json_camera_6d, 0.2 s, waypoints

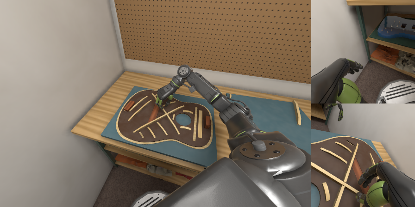R 49 13 686, -5 69 72, -92 25 -30, 16, tips 15 32 124, 23 62 125, 6 63 125, -10 40 66, -22 39 60. L -254 516 420, 37 57 74, 59 47 -66, 96, tips 15 12 123, 21 -106 124, 4 -106 125, -13 -107 122, -28 -104 102. Base. Head -29 46. Camera 1433, 0 -70 -72
{"right": {"position": [0.049, 0.013, 0.686], "rotation": [0.388, 0.681, -0.621, -0.920, 0.249, -0.302], "gripper": 0.016, "thumb": [0.015, 0.032, 0.124], "index": [0.023, 0.062, 0.125], "middle": [0.006, 0.063, 0.125], "ring": [-0.010, 0.040, 0.066], "little": [-0.022, 0.039, 0.060]}, "left": {"position": [-0.254, 0.516, 0.420], "rotation": [0.721, -0.675, 0.155, 0.585, 0.473, -0.659], "gripper": 0.096, "thumb": [0.015, 0.012, 0.123], "index": [0.021, -0.106, 0.124], "middle": [0.004, -0.106, 0.125], "ring": [-0.013, -0.107, 0.122], "little": [-0.028, -0.104, 0.102]}, "base": [0.000, 0.000, 0.000], "head": [-0.500, 0.798]}

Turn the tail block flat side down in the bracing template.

{"right": {"position": [0.049, -0.003, 0.668], "rotation": [0.388, 0.680, -0.622, -0.920, 0.249, -0.302], "gripper": 0.016, "thumb": [0.015, 0.031, 0.125], "index": [0.023, 0.062, 0.125], "middle": [0.006, 0.063, 0.125], "ring": [-0.010, 0.040, 0.066], "little": [-0.021, 0.039, 0.059]}, "left": {"position": [-0.254, 0.516, 0.420], "rotation": [0.721, -0.676, 0.155, 0.585, 0.473, -0.659], "gripper": 0.096, "thumb": [0.015, 0.012, 0.123], "index": [0.021, -0.106, 0.124], "middle": [0.004, -0.106, 0.125], "ring": [-0.013, -0.107, 0.122], "little": [-0.028, -0.104, 0.102]}, "base": [0.000, 0.000, 0.000], "head": [-0.498, 0.797]}
